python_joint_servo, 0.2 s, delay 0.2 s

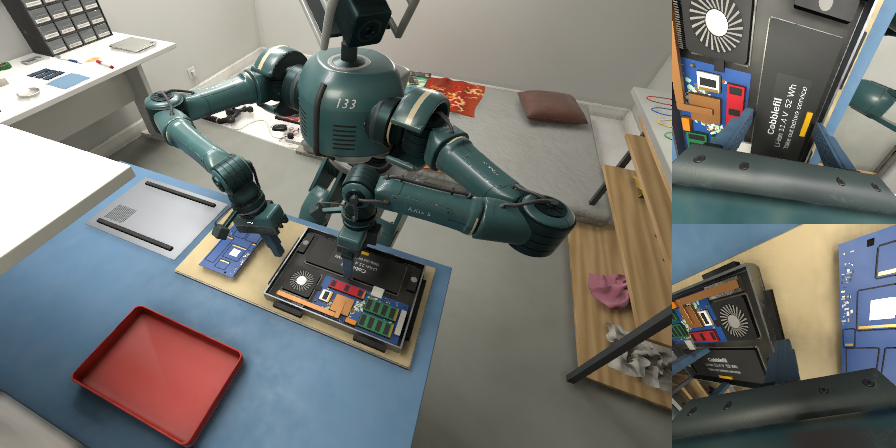R joints 91 15 -91 98 -81 70 -113, 394 74 47, -8 34 -94, 23 -91 -35, 0. L joints 89 67 -85 138 93 -93 -4, 303 228 49, 0 1 -100, -97 -25 0, 83. Torso joints 246. Base. Camera 689 463 637, -55 -41 -73, -61 80 0
right.servo_j([1.595, 0.270, -1.597, 1.717, -1.420, 1.214, -1.965])
right.gripper.move(0.000)
left.servo_j([1.559, 1.162, -1.490, 2.415, 1.620, -1.628, -0.068])
left.gripper.move(0.083)
torso.move(0.246)
base.move(0.000, 0.000, 0.000)

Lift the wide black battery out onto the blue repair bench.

right.servo_j([1.582, 0.256, -1.608, 1.708, -1.437, 1.201, -1.960])
left.servo_j([1.551, 1.169, -1.493, 2.422, 1.604, -1.616, -0.068])
